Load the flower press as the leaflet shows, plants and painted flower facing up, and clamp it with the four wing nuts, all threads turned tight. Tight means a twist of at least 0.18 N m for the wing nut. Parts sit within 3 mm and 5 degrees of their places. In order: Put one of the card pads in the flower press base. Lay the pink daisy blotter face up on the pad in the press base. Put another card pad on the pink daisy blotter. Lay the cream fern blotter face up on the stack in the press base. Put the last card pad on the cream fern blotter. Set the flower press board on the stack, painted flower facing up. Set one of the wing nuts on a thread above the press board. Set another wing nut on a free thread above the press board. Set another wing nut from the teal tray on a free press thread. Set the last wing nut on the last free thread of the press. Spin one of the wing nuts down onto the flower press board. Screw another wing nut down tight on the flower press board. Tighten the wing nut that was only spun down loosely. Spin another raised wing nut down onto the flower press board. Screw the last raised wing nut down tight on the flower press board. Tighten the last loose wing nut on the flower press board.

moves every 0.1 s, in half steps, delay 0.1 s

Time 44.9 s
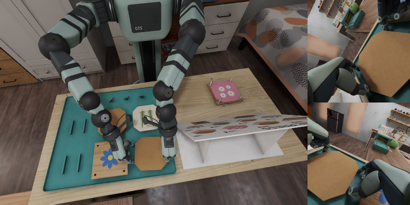C559 R474649280547588502504500400030t511510604i512569606m505537562r491534555e411575355 L510648280511599500496500600030t512490605i512432606m505464562r491466555e531572364

R504448505t502500500 L501450507t502500499
R504468505i500500499 L501470504
L501488502
hold
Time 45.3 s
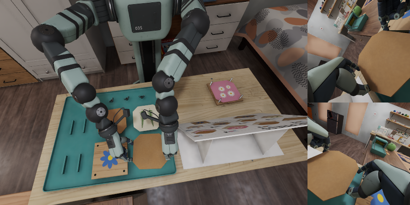C559 R474639280547588502504500400030t512510604i512569605m505537562r491534555e410569356 L510639281510599500496501600029t512490604i512431605m505464562r491466555e532566364

Rt503501500i501500500
Lt503501501
R503498508 L500498510i501500501
R501498530 L498498532
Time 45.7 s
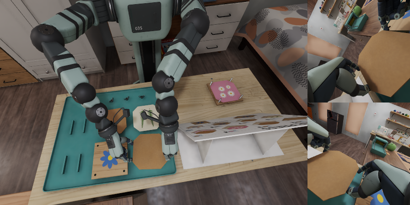C559 R474639280547588502504500400030t512510604i512569605m505537562r491534555e410569356 L510639280510599500496500600030t512490604i512431605m505464562r491466555e532566364

R496498557i501499501 L495498558e541472503
R493498579t503500500e452494520 L492498580
R493498592502500499500e447498524 L489498593
R495498593 L487498594i500501500
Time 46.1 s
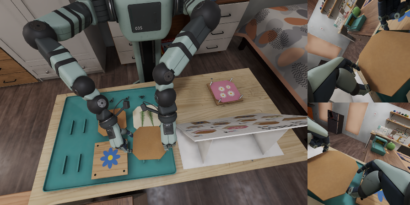C559 R473639291547588502504500400030t512510604i513569605m505537562r491534555e402567359 L509639291510599500496501600030t513490605i513431606m505464562r491466555e540559365

R493500592 L489500593
R493502595 L489500593
R493500592 L489500593
R494500583 L490500584
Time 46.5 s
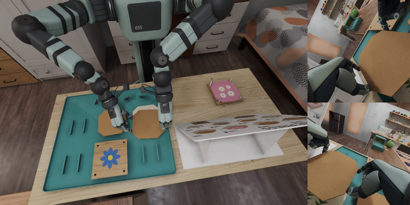C559 R471639311547588502504500400030t512510604i513568606m505537562r491534555e392565365 L507639311510599500496501600030t513490605i512432606m505464562r491466555e546552368

R496498569 L492498570e501494504
R499500541 L495498539
Rt503501501 L498500514
Lt502500500i501500499
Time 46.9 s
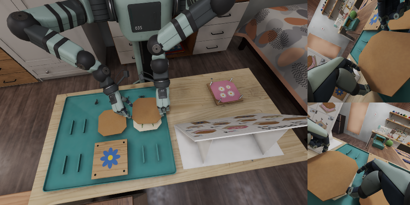C559 R469639325547588502504500400030t512510604i513568606m505537562r491534555e386565370 L505639325510599500496501600030t513490605i512432606m505464562r491466555e547550369

hold
R502498503i500500499
Li501499500
Ri500501500 Li501500500 B500500501
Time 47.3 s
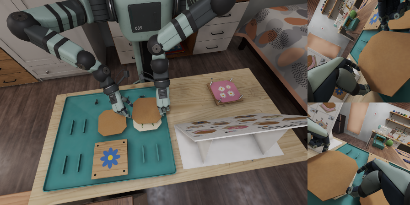C559 R469639325547588503504501400030t512510605i513568605m505537562r491534555e386565370 L505639325510599500496500600030t513490605i513432605m505464562r491466555e547549369

B499502504
Rt503501499 Lt502500500 B498503507
B497504509
B496505512
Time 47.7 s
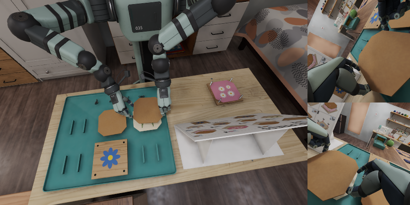C559 R471639325547588503505501400030t512510605i513569605m505537562r491534555e388565369 L507639326511599500495500600030t513490605i513432605m505464562r491466555e549549370

Rt503500500 Li500501501 B496506514
B496506515
Li500500501 B495506515
B495507516
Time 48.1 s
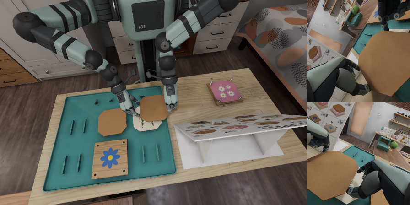C559 R479639327547588505509501400030t513510604i513569605m505537562r491534555e394565367 L515639329510599501491500600030t513490605i513432605m505464562r491466555e554549375

Ri500499500 B495507516
B496506515
B496506514
B496505513
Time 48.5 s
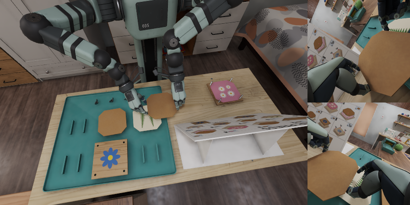C559 R487639329547588507514501401030t513510604i513569605m505537562r491534555e400565365 L523639333510599501486500599030t513490605i513431606m505464562r491466555e560549381

B496504511
B498504509
Li500501499 B499503506
hold
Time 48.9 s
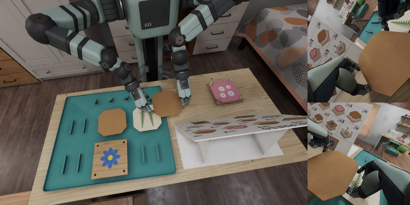C559 R493639331546588509518501402030t513510604i512568605m505537562r491534555e405565364 L529639336510599501483500599030t513490605i513431606m505464562r491466555e564549385

Rt503500501
Li501500500
hold
hold
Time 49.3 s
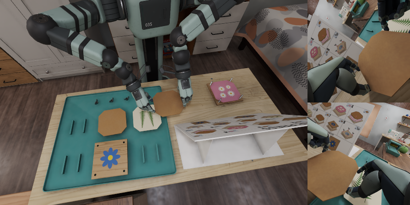C559 R494639331546588509518501402030t512510605i512568605m505537562r491534555e406565364 L529639336510599502483500598029t513490605i512432605m505464562r491466555e565549386

Li501500500
Ri500501500
Rt503501500
hold
Li500500501
hold
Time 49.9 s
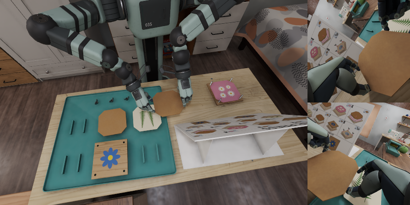C559 R494639331546588509518501402030t512510605i512569605m505537562r491534555e406565364 L529639336510599501482500598030t513490605i513432605m505464562r491466555e565549386

R518498506t503501499 L512500506
R542498515 L538500513t502500499
R570498521 L566500522
R591500528 L586500529
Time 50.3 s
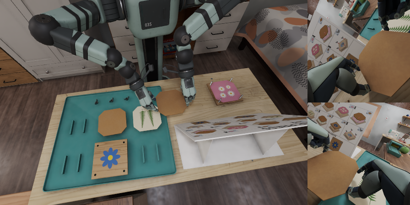C559 R499639333546588509518501402030t513510604i512569605m505537562r491534555e410564362 L535639338510599502483500598030t513490604i513431606m505464562r491466555e568549387

R602500532i501500500 L596500531
R603498534t503500500e614498474 L597500533t502500501e589506552
R601498535 L596500531499498498500e590512559
R601500535 L596500531i501500499
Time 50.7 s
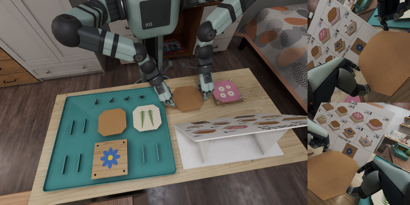C559 R521639339546588509518501402030t513510604i513569605m505537562r491534555e432561355 L556639344510599501482501598030t512490604i512431606m505464562r491466555e587548397

R602500532t503500501i500499500 L596500531
R600498533 L596498531t503500500
R600498533499498498500 L596498531
R600498533 L594500533
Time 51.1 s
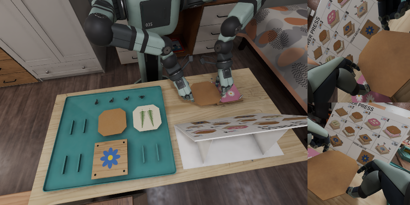C559 R542639345546588509518500402030t513510605i512569605m505537562r491534555e456562354 L578639351511599501482501598030t512490604i513431605m505464562r491466555e604551413

R600500533e596522528 L594500533e554540595
R600500533e590526533 L595500530
R586502529i501500500 L582504527
R563510522 L559510520i500500501
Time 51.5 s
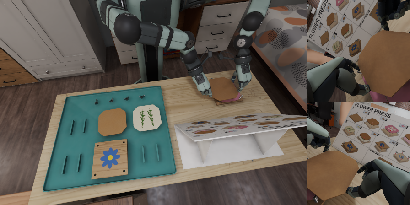C559 R564640352546588509519500402030t513510605i512568605m505537562r491534555e476565360 L599640357511599501482501598030t512490604i513431605m505464562r491466555e617559434

R537512514 L533512512t504500501
R513504507 L509504505
hold
Lt504500500
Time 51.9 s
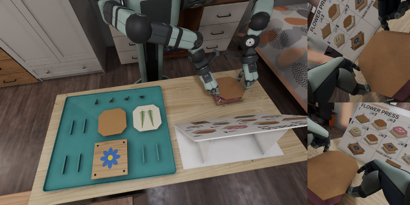C559 R570642354546588509519500402030t513510605i513569605m505537562r491534555e485568364 L606642359511599501482501598030t512490605i513431606m505464562r491466555e619563441

R502498503 Lt502500500i500501500
Rt503500500 Lt501500500
Lm500500499r500500499
hold
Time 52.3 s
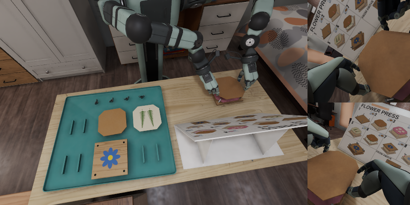C559 R571642354546588509519500402030t513510605i513569605m505537562r491534555e485568365 L606642359511599501482501598030t511490605i512432606m505464562r491466555e619563441

hold
R499506508500500497500 L496504508
R500512513502500496500 L497508512500500497500
R501514512 L497510510
R501514504 L497512505
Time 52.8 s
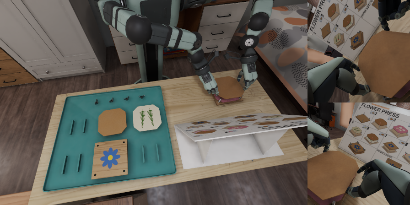C559 R571643355547588510519501402030t513510605i513569605m505537562r491534555e485569364 L606643360512599501482501598030t511491605i512432606m505464561r491466554e619563442

R501516502 L497516502
R501520502 L497522502
R500524503 L496526501
R500524503 L496524501
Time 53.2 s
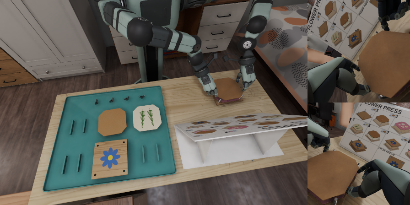C559 R571647356547588510519501402030t513510605i513569605m505537562r491534555e485571364 L606646361512599501481501598030t511491605i512432606m505464561r491466554e620565441

R496516501 L498516501
R494506502i500500501 L502506503
R493506501t502501500 L505502503
R492506499t501501499 L505500503
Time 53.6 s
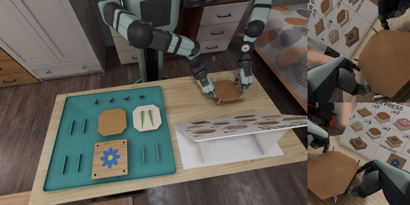C559 R570650356548587510519500402030t514510605i513569605m505537562r491534555e485573364 L607650361512599501482501598030t512491605i512432606m505464561r491466554e620566440

R489506499t499500500 L508500504t500499500i500499500m500500501r500500501
R487500500t498500500 L508496504
R490476500i499500499 L504474502
R493452501t498500500 L501452504
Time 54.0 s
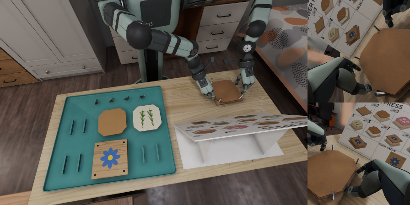C559 R569651355548587510519501402030t514510604i513568606m505537562r491534555e484573363 L609650361512599501482501598030t513490605i512432606m505464562r491466555e620566442

R497444502 L498442504
R497448502 L500448503
R496468501 L498468501
R497488500
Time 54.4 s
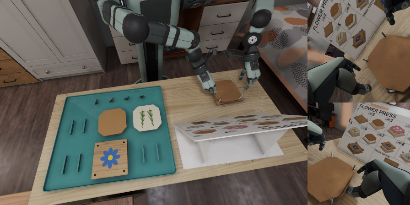C559 R568640355548587510519501402029t513510604i512568605m505537562r491534555e482566363 L609639362512599501482501598030t513490605i512431606m505464562r491466555e620564445

hold
L498498501
hold
hold
L496496501
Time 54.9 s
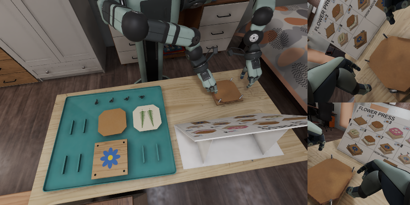C559 R568639355548587510519501402029t512510604i512568605m505537562r491534555e482565363 L609638361512599501482501598030t513490605i512431606m505464562r491466555e620563445

L494496499
hold
hold
R469500489498500501500 L466498489500500503500
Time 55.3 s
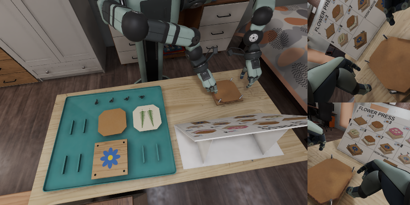C559 R568639355548587510519501402029t512510604i512568605m505537562r491534555e482565363 L609638361512599501482501598030t513490605i512431606m505464562r491466555e620563445

R437500478500500503500e448496472 L434500478499500508500e489480450
R414498468500502503500e428494467 L413500467499502511500e483480437
R402500466498502504500 L402500463499502511500e477474429
R399500465498500504500 L400500464497500512500e471476424
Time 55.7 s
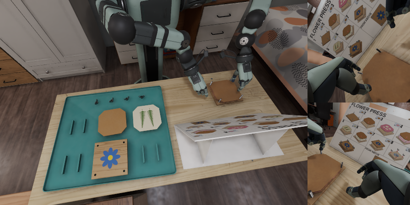C559 R554639350546588509518500402029t512510604i512568605m505537562r491534555e472564359 L594638355505600501482500598030t513490605i512431606m505464562r491466555e617559436

R402498466499500506500 L400500464498500514500e467486422
R402500466 L400500464498502514500e461486424
R402500466498502504500 L400502464497502512500e457490427
R400500464498502504500 L400500464497502512500
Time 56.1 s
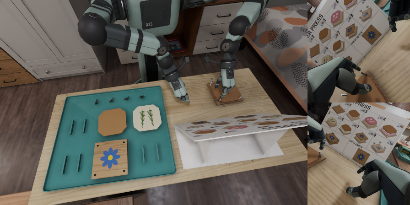C559 R534639343543590508518500402029t512510604i512568605m505537562r491534555e452561354 L574639348497600500483500598030t513490605i512431606m505464562r491466555e609554419

R400500464499502506500 L402500463498502514500
R402500466 L402500463498502514500
R402500466501500504500 L400500464497500512500
R400500464499500506500e399512526 L400502464497500512500
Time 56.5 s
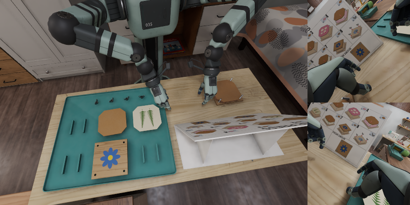C559 R510640333540591507516500401029t512510604i512568605m505537562r491534555e430560355 L549639338485599498484499599030t513490605i512431606m505464562r491466555e598553404

R400500464498502504500 L402502463496502514500
R402500466498502504500 L402502463496502514500e444522452
R402498466499502506500 L403500464498500514500e440526453
R403500467499502506500 L404500466498500514500
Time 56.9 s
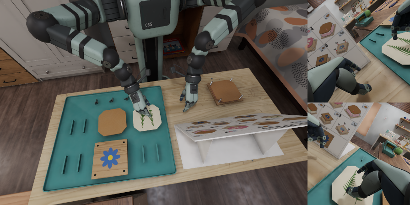C559 R487640325537593505515500401029t512510604i512568605m505537562r491534555e408562363 L527640330475597496485500599030t513490605i512431606m505464562r491466555e584556392

R406504467 L407504466497502512500
R425514473500500503500 L425514473497502510500
R450522481498500504500 L450520481498500507500
R477516493 L478514492
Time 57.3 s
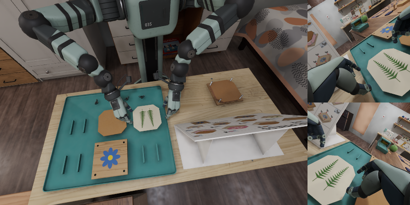C559 R469642318535594505515500401029t512510604i512568605m505537562r491534555e394566372 L508642323468595496486499599030t513490605i512431606m505464562r491466555e571561384

hold
L502500503498500501500
hold
hold
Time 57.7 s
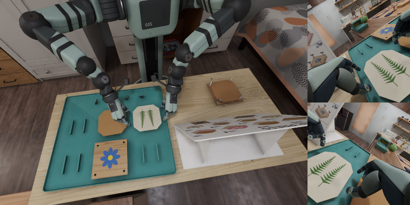C559 R467644318534594504515499401029t512510604i512568605m505537562r491534555e393567374 L506643322466594495485500599030t513490605i512431606m505464562r491466555e568563382

hold
R501500502
L504498505
L505498503
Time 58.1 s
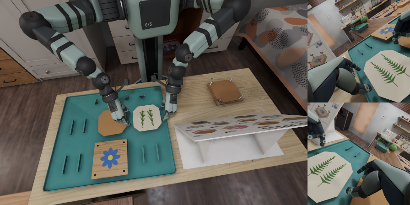C559 R467644318534594505515499401029t512510604i512568605m505537562r491534555e393567373 L506644322467594495485500599030t513490605i512431606m505464562r491466555e568563382

hold
hold
hold
R501514507503502500500 L503516508
R500530510 L503534510
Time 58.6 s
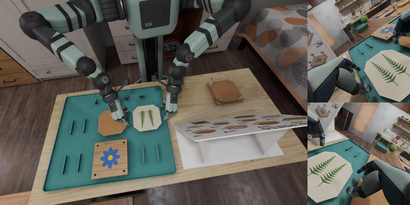C559 R467644318534594505515499401029t512510604i512568605m505537562r491534555e393567373 L506643322467594495485500599030t513490605i512431606m505464562r491466555e569563382

R502532506 L502536509
R502526503 L501528504
R501514504 L502516503
R501504504 L500504503
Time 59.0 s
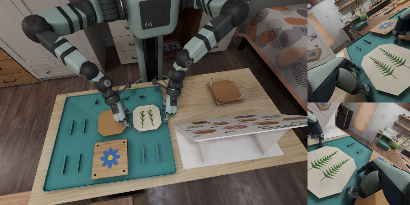C559 R467650319534594506514501401029t512510604i512568605m505537562r491534555e394569372 L507651323467594495485500599030t513490605i512431606m505464562r491466555e568567382

R507498502 L497498502
R512498503 L494498502
R512498503 L493498501
R510498503 L493498501
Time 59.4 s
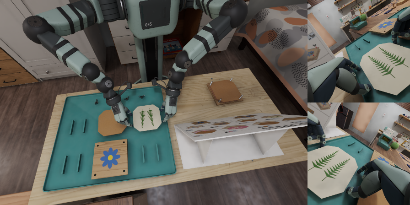C559 R468651319534594506514501401029t512510604i512568605m505537562r491534555e395569371 L506651323467594495485500599030t513490605i512431606m505464562r491466555e568568381

R505498503 L496498501
R502494503 L498494501
R502476503e495498504 L500476503t501500499e505494503
R502456503t501499500 L502458503
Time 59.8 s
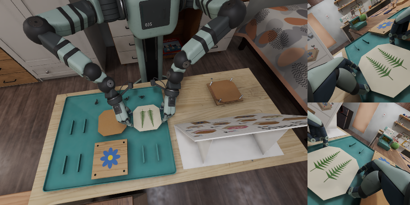C559 R469651319534594506514501401029t512510604i512568605m505537562r491534555e396569370 L505651323467594495485500599030t512490605i512431606m505464562r491466555e567568381

R502448503 L502450503
R502450503i501500500 L500450503
R501470502t502500500 L500468503
R501490502
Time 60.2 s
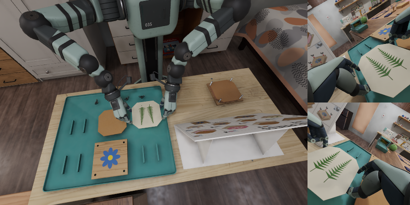C559 R469641319534594505514500401030t512510604i512568605m505537562r491534555e394566373 L505641323466594495485500599030t512490604i512431606m505464562r491466555e568562383

hold
Lt502501500
hold
Lt502501501i501500499
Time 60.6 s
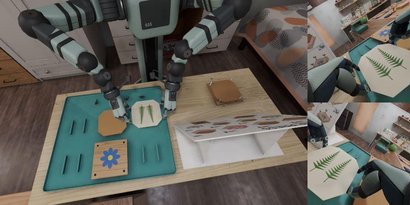C559 R469640319534594505514501401030t512510604i513568605m505537562r491534555e394565373 L505640323466594495485500599030t512490604i512431606m505464562r491466555e568561383

R504498505 Lt502500501
R505498503i500501501
hold
R504498502t502500501
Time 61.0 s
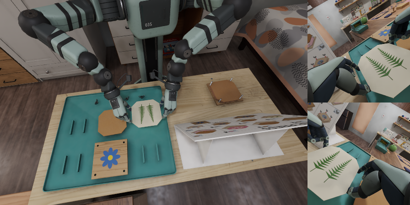C559 R470640319534594505514501401030t512510604i513569606m505537562r491534555e394565373 L505640323467594495485500599030t512491605i513432605m505464562r491466555e568561383

Li500501500
Ri500502499
R513498507t501501500 L509498505
R537498514 L533498512t502499500
R563498522t501501499i501500500m500500499r500500499 L559498523i500500501
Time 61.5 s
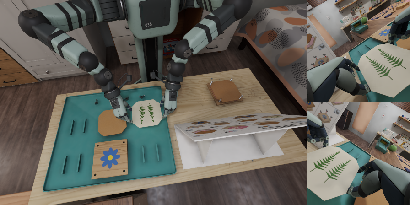C559 R471640320534594505514501401031t512510605i513570605m505537562r491534555e395565372 L506640323467594495485500599030t512490605i513432605m505464562r491466555e569561383

R584498528500498500500i500499500 L580500531
R594498533 L588500535e578500541
R596500534i500498500 L591498535500498500500e581504548
R594498535 L591500535
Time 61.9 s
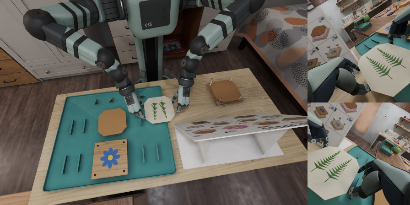C559 R487640325533594506515501401029t511511604i512570605m505537561r491534554e408561364 L522640329466594495485500599030t513490605i512431606m505464562r491466555e584560390

R593498534e595494466 L588500535
R596500534500498500500 L590500536
R596498534 L591498535500498500500
R596498534 L591500535
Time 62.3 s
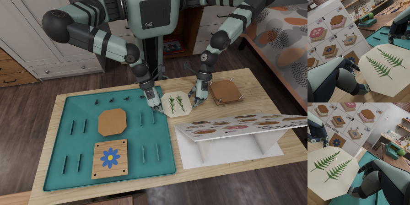C559 R507640332533594506516501401029t511511604i512569605m505537561r491534554e429559356 L542640336467594494484500599030t513490605i512432606m505464562r491466555e600560403

R594500535499498498500 L590500536
R594500535 L590500536i501500500
R593498534e597512507 L588498535t502500499e542522579
R593498534e592516514 L588498535500498500500
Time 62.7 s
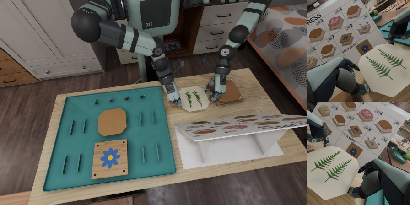C559 R527641339533594506517501401029t511511604i512569605m505537561r491534554e451558355 L563641343467594494483500599029t512490605i512432606m505464562r491466555e612562420

R593498534500498500500 L588500535
R593498534 L587500533
R593498534 L588498535
R592498532i501500500 L588500535
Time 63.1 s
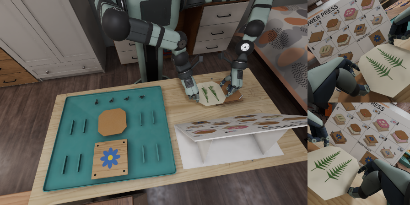C559 R548641345533594507518501402029t511511604i512569605m505537561r491534554e471560359 L583641350466594494482500598030t512490604i513432606m505464562r491466555e619567437

R590498533499498498500 L586500534500498500500t502500501
R579502529 L575502530i500500499
R559510523 L554510524
R536512513 L532514515
